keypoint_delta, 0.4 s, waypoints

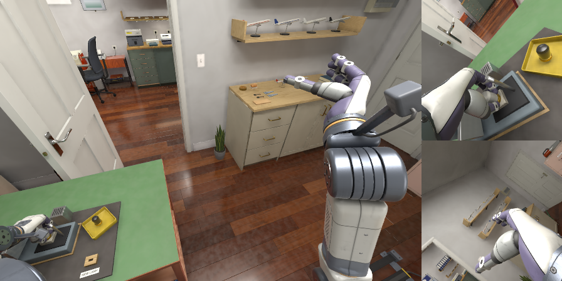R 210 113 363, -42 -17 89, 90 -20 38, 96, tips 15 -12 123, 21 106 124, 4 106 125, -13 107 122, -28 104 102. L -623 690 278, -13 99 -2, 26 2 -97, 15, tips 15 -30 124, 24 -59 125, 5 -63 125, -10 -43 56, -22 -42 51. Base. Camera 778, 0 63 77, 100 0 0

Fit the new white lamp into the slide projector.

R500500500 L500498500497500510503500490t500501500i501500500m500500501r500501500l500500500 B500500500
